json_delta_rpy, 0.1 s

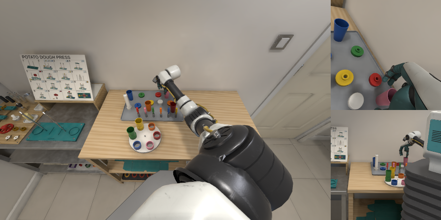R 552 -520 121, 0 1 -100, 96 -28 -1, 55, tips 15 12 124, 24 81 125, 6 82 125, -10 40 66, -22 39 59. Base. Head -44 50. Camera 47 -60 710, 46 -45 -77, -70 -72 0

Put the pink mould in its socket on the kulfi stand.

{"arm": {"position": {"x": 3.7, "y": -13.1, "z": -2.0}, "rotation": {"roll": -0.1, "pitch": 0.1, "yaw": -2.3}}}
